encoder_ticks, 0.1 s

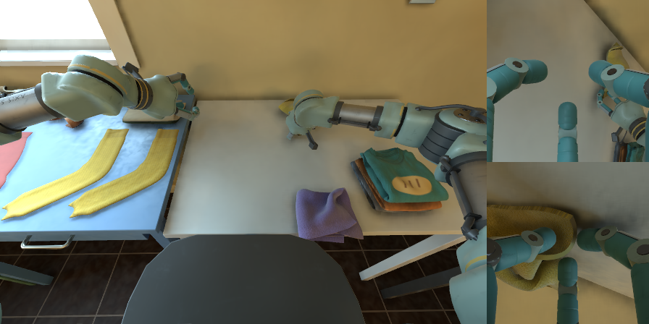R joints 86 33 -98 91 69 -81 11, 685 -199 824, 63 -11 -77, 15 99 -2, 21, tips 0 -20 146, 15 9 145, -16 9 145. L joints 89 52 -78 125 74 -74 -104, 576 151 1001, 74 -36 -57, 52 -24 82, 40, tips 0 28 146, 24 -14 146, -24 -14 147. Torso joints 261. Base. Head 0 49. Camera 104 0 1294, 66 0 -75, 0 -100 0
3025,2422,934,3079,2836,1128,2178,21,0,-20,146,15,9,145,-16,9,145,3061,2641,1162,3467,2888,1203,859,40,0,28,146,24,-14,146,-24,-14,147,261,0,0,2048,2047,2602

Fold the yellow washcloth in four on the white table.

3024,2420,934,3072,2835,1132,2172,18,0,-18,147,14,8,147,-15,9,146,3061,2641,1162,3467,2888,1203,859,40,0,28,146,25,-14,147,-24,-14,147,261,0,0,2048,2047,2601
